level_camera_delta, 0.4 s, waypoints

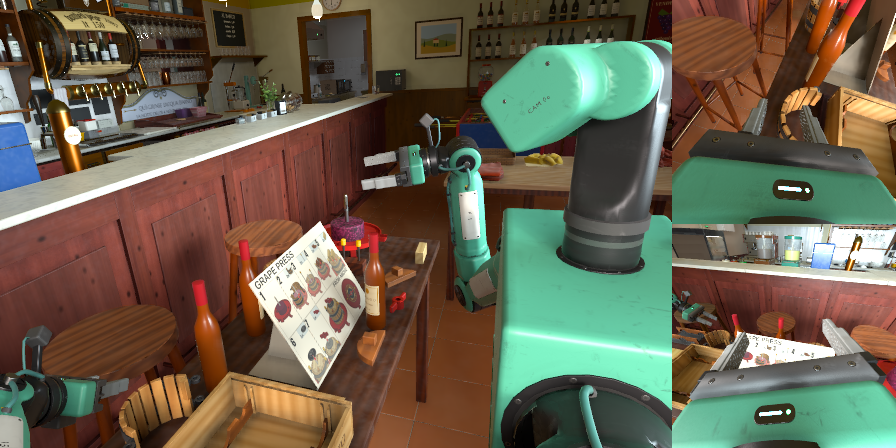R 60 229 943, -98 15 15, 11 -21 97, 110. L -434 497 599, 15 53 84, 98 0 -17, 49. Base. Camera 665, -2 35 94, 100 6 0

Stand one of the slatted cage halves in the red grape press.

R501500500500500500500 L503524513500514500494 B500500500
